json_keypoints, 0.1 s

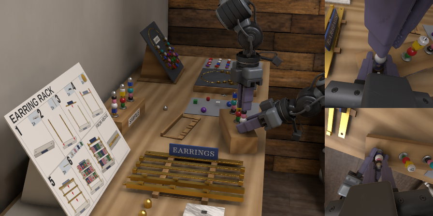R 238 152 142, 0 0 -100, 45 -90 0, 14. L 237 152 75, 82 -26 -50, -30 -95 0, 26. Base. Camera 364 1515 655, 8 -93 -36, -100 -9 1
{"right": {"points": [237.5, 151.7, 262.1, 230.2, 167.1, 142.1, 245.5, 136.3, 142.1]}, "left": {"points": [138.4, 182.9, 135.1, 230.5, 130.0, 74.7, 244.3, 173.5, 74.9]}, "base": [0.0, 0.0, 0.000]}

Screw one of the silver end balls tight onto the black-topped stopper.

{"right": {"points": [238.0, 150.9, 261.1, 232.8, 174.9, 141.1, 243.9, 126.7, 141.1]}, "left": {"points": [138.5, 182.5, 135.4, 234.4, 141.6, 75.0, 240.4, 160.7, 75.0]}}
